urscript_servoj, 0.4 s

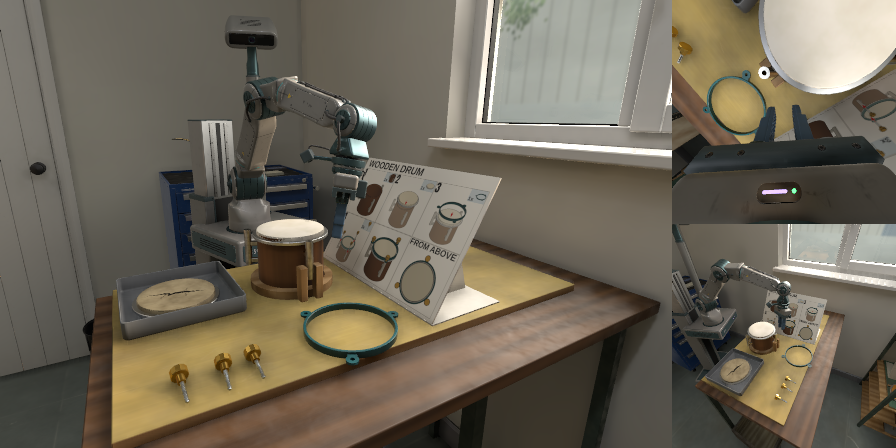R joints 26 41 20 67 -25 75 -44, 647 -204 1020, -4 -19 -98, -64 76 -13, 23. Torso joints 482. Base. Camera 1157 -791 1252, -63 72 -27, 75 66 0
servoj([0.4559, 0.7079, 0.3481, 1.1732, -0.4383, 1.3167, -0.7629])
rq_move(201)
set_torso([0.482])
set_base([0.000, 0.000, 0.0000])

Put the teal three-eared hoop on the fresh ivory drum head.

servoj([0.4969, 1.0253, 0.3906, 0.7929, -0.3483, 1.3741, -0.9435])
